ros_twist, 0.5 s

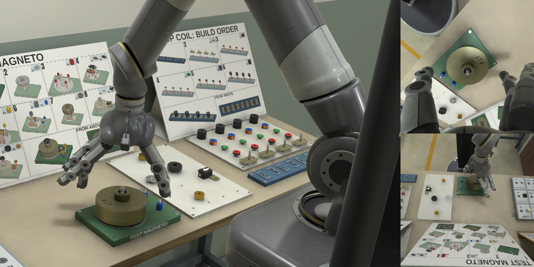R 543 49 89, 1 0 -100, 71 71 0, 152, tips 0 -90 177, 30 123 159, 0 87 178, -30 124 157. Camera -412 871 778, 62 -68 -40, -70 -71 11

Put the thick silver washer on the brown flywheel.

twist: {linear: {x: 0.081, y: -0.146, z: -0.023}, angular: {x: 0.02, y: -0.02, z: 0.00}}
gripper: {position: 0.114}
thumb: {thumb_x: 0.000, thumb_y: 0.025, thumb_z: 0.000}
index: {index_x: 0.000, index_y: 0.000, index_z: 0.000}
middle: {middle_x: 0.000, middle_y: -0.036, middle_z: 0.000}
ring: {ring_x: 0.000, ring_y: 0.000, ring_z: 0.000}
